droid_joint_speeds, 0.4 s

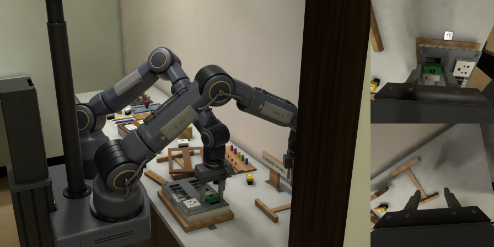R joints -3 51 -19 65 -6 63 18, 602 -288 872, 0 0 -100, -40 -92 0, 60. L joints -34 66 20 84 -42 61 -13, 379 -141 825, 0 11 -99, -100 1 0, 54. Torso joints 485. Base. Camera -199 -1285 1576, 37 86 -36, 92 -40 -2

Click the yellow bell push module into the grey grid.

[0.00, 0.00, 0.00, 0.00, 0.00, 0.00, 0.01, 0.45, 0.07, -0.22, 0.02, 0.05, 0.11, 0.12, 0.05, 0.51, 0.001, 0.000, 0.000, 0.000]
